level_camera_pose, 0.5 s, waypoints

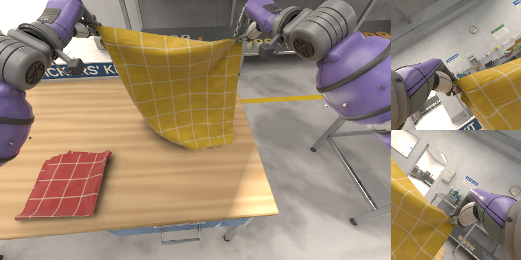R 118 230 497, -22 79 58, -31 -62 73, 0, tips 16 40 125, 22 50 126, 8 49 125, -13 47 122. L -242 205 469, 10 65 75, -8 76 -64, 0, tips 14 -45 125, 22 -52 126, 4 -47 125, -13 -47 122. Base. Head -5 52. Camera 1382, 0 79 62, 100 0 0
R530557374478579558469438573000t500500500i500500500m500500500r500500500 L440551367510565575492576436000t500500500i500500500m500500500r500500500 B500500500 E500500

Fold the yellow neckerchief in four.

R532543390484570569481429568000t506542475i495474486m497489494r500501500 L439539384508563577493578438001t506458476i496527485m501512493 E499500
